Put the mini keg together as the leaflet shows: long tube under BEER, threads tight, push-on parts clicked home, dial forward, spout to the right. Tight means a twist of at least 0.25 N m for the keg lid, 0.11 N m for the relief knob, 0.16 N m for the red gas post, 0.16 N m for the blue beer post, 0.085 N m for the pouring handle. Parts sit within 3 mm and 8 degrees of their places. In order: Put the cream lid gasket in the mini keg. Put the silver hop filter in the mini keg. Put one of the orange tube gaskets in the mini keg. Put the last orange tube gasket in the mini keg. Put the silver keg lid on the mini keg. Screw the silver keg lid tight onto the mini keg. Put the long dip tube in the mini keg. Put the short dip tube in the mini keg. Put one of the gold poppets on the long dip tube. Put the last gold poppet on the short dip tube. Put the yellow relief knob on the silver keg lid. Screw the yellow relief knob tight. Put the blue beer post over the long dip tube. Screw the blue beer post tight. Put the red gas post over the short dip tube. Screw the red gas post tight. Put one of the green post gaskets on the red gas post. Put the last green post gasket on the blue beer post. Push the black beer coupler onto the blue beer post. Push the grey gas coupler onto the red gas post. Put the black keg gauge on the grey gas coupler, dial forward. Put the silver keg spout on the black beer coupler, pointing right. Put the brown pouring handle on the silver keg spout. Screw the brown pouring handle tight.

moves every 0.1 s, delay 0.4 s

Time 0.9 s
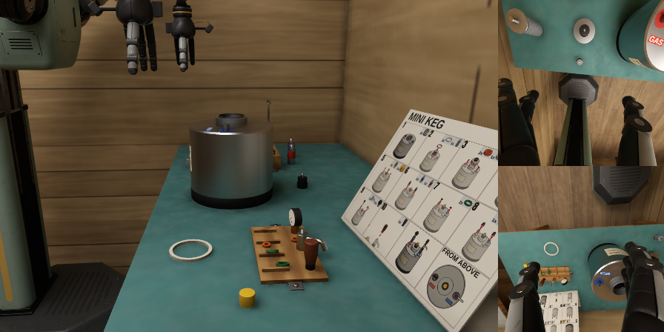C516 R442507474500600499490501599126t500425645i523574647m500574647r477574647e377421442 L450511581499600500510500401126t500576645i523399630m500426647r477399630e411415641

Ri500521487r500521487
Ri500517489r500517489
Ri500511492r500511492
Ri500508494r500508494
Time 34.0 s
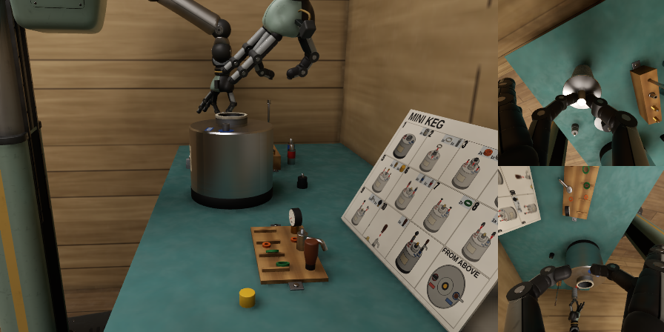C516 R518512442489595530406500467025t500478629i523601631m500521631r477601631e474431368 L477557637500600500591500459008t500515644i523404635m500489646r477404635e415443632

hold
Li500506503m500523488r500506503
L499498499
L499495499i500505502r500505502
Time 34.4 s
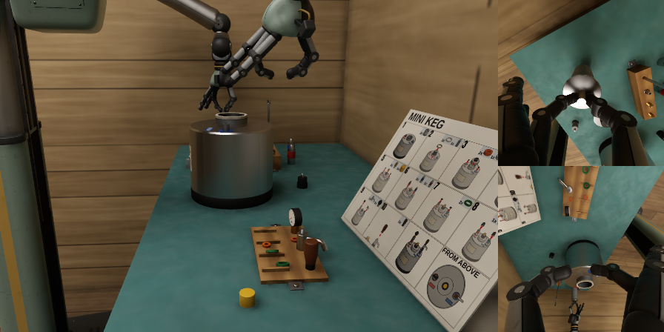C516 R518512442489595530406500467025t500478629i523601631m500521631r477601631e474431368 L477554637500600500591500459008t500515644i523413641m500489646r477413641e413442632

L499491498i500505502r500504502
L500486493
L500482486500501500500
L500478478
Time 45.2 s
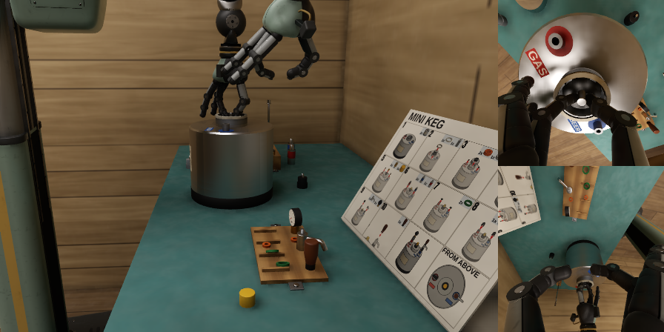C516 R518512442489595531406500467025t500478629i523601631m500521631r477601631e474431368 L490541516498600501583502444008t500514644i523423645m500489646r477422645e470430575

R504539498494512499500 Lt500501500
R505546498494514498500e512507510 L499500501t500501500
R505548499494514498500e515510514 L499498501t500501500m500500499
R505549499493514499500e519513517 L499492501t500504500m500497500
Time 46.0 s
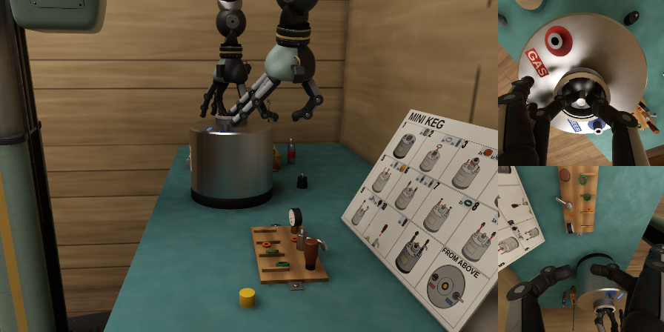C516 R521538441498598521400499491025t500478629i523601631m500521631r477601631e482438374 L490540516498600501583502444013t500517645i523423645m500487647r477422645e470429575

R505549499493514501500e519525528 L493485548497489502500t500512500i500486492m500488500r500483489
R505547499494514501500 L492487552496488501500t500513500i500488492m500488500r500488491
R505541499494512500500 L493486552496488501500t500513500i500490493m500488500r500493494
R503533499496509500500 L492486551497488501500t500509500i500493494m500491500r500496497
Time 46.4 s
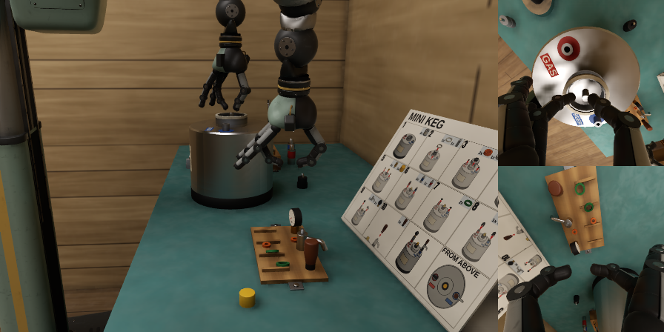C516 R524560440501599510401500514025t500478629i523601631m500521631r477601631e490448383 L489532523497600499586502450023t500522645i523416642m500481646r477415642e464423586

R501526499498505500500 L492486551497488501500t500505500i500495496r500497498e462495538
R500518499 L492486551496488501500r500496496e460496534
R500513500 L493486551496488501500i500497497
R499507500 L492487552496488501500i500498498r500497497
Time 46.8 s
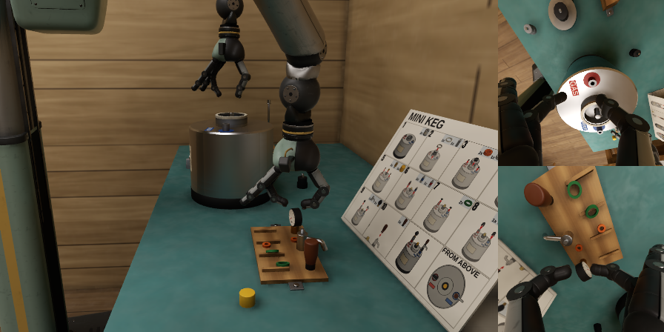C516 R527580439500600501405500533025t500478629i523601631m500521631r477601631e495459394 L486526546496600493594501466051t500535645i523401632m500467646r477402633e449421608

L492486552496488500500
L493486551496488500500i500498498r500496496
R499499500 L493487550497488500500r500496496
L493487548497489500500e470503511
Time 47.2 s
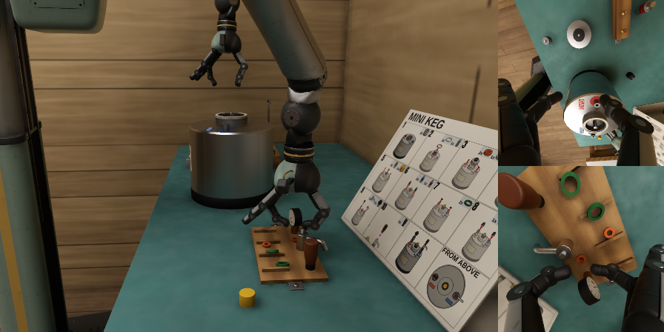C516 R528588439500600500406500535025t500478629i523601631m500521631r477601631e496462397 L483521568497599486599501484057t500538645i523398630m500464646r477401632e429421623

L493488545497489500500e474501508
L495491533498492500500i500497497
L496495519499495500500
L498497509
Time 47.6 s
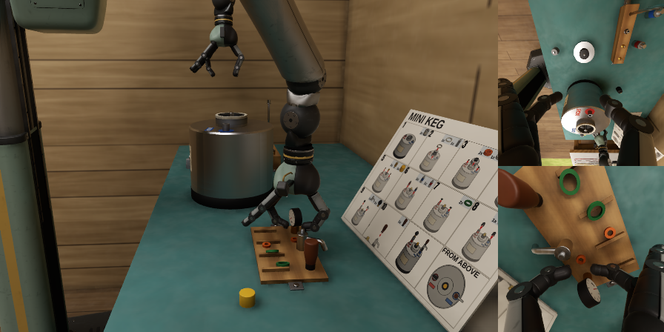C516 R527588439500600500406500535025t500478629i523601631m500521631r477601631e496463397 L480514593501598479600500505057t500538645i523399631m500463646r477400632e412423631

hold
hold
hold
hold
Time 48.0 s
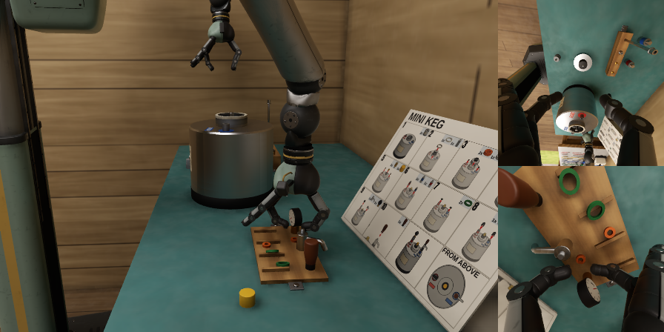C516 R527588439500600500406500535025t500478629i523601631m500521631r477601631e496462397 L479512603503597477599500514057t500538645i523399631m500463646r477400632e406424632

hold
L499499498
hold
hold
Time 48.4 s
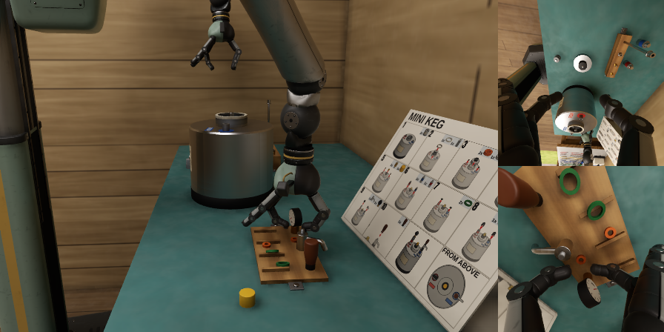C516 R527588439500600500406500535025t500478629i523601631m500521631r477601631e496462397 L479512603503597477599500513057t500538645i523399631m500463646r477400632e406424632

hold
R499503500
R499507501
R500511501
R500512500
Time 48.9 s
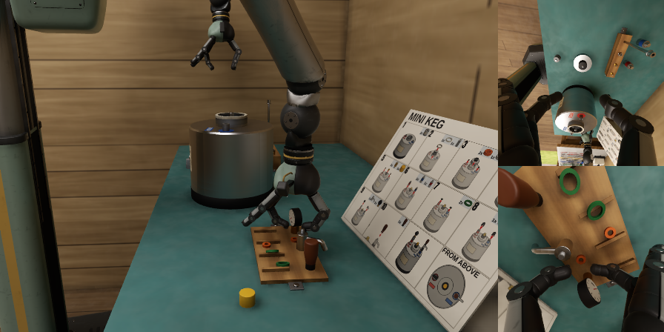C516 R528588439500600500406500535025t500478629i523601631m500521631r477601631e496462397 L479512603503597477599500513057t500538645i523399631m500463646r477400632e406424632

R499510500
R499506500
hold
R499500499
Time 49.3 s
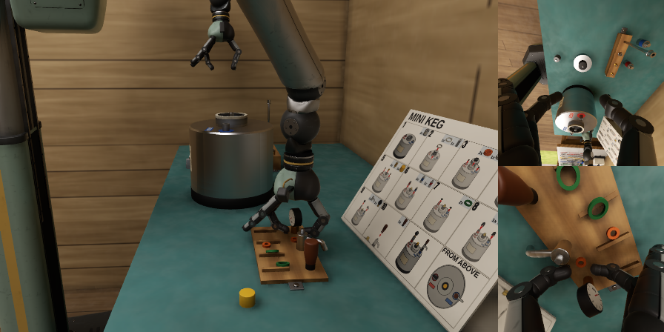C516 R528594439500600500406500535025t500478629i523601631m500521631r477601631e496466399 L479512603503597477599500513057t500538645i523399631m500463646r477400632e406424632

Rt500502500i500502498m500498500r500502498
Rm500498499r500501499
Rt500503499i500499501m500495498r500499501
Rt500499500i500502498m500500501r500502498
Rt500501499i500502498m500498499r500502498
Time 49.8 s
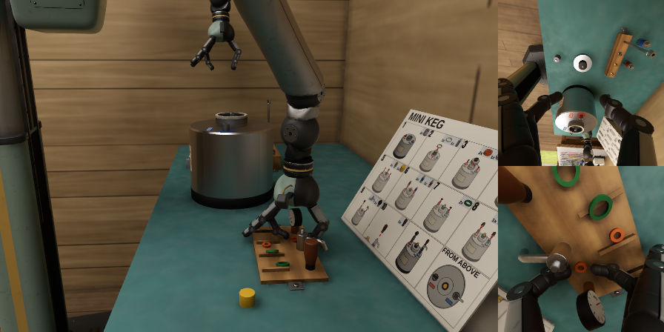C516 R528595439500600500406500535023t500479629i523600631m500519630r477600631e496467400 L479512603503597477599500513057t500538645i523399631m500463646r477400632e406424632

R499501500t500500501i500503497m500501501r500503497
R499502500t500501500i500502498m500498500r500502498
Rt500503499i500499500m500495499r500499500
Rt500503499i500496503m500494498r500495504
Rt500504499i500494504m500495498r500493505
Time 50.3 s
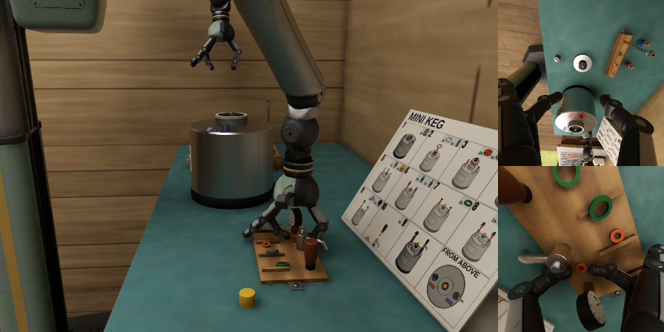C516 R528595439500600500406500535021t500480628i523600632m500518630r477600632e496467400 L479512603503597477599500513057t500538645i523399631m500463646r477400632e406424632

Ri500495503m500496498r500492506
Rt500503499i500497502m500497499
R501501498t500502500i500499500m500498500
Rt500503500i500501499r500496503
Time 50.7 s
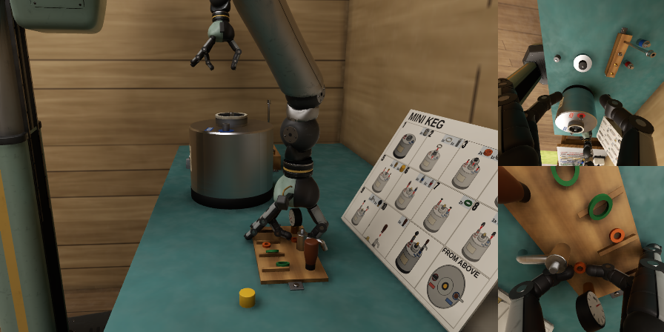C516 R527595440499600500406499535013t500482628i523593637m500513629r477598633e496467400 L479512603503597477599500513057t500538645i523399631m500463646r477400632e406424632

Ri500502499m500497499
Rt500503499m500496499r500497502
Ri500502498
R501501498
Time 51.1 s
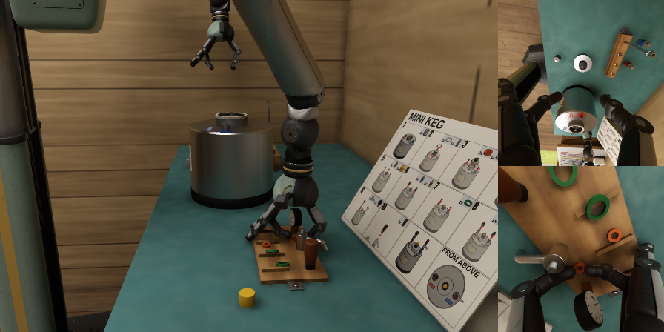C516 R527595440499600501406498535011t500483628i523590639m500512629r477595635e496467400 L479512603503597477599500513057t500538645i523399631m500463646r477400632e406424632

hold
Rt500503499
hold
hold
R501498498
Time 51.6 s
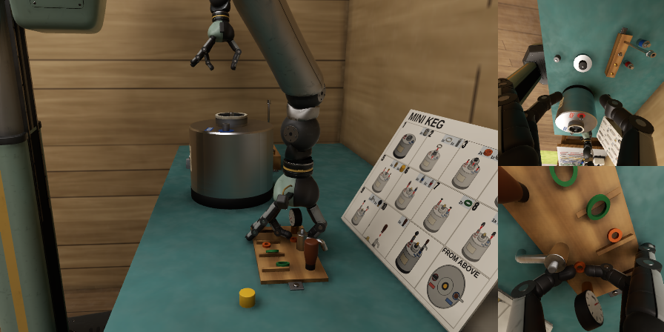C516 R527595440499600501406498535011t500484629i523590639m500512629r477595636e496467400 L479512603503597477599500513057t500538645i523399631m500463646r477400632e406424632

R501494498
R501492499
R500491500
R499490500m500494497
R499491500t500504498i500503498r500503498
R499494499
